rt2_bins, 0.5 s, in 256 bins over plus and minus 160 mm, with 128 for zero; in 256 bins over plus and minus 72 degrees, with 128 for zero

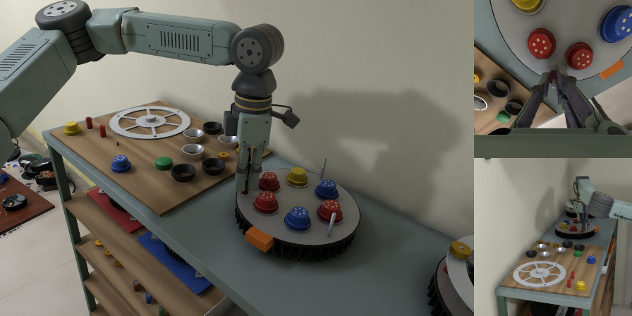R 643 -152 75, 0 0 -100, -67 -75 0, 13. Base. Camera 208 -468 433, 68 53 -50, 64 -76 7

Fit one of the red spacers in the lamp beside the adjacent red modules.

0 128 128 126 128 128 128 205 128 128 128
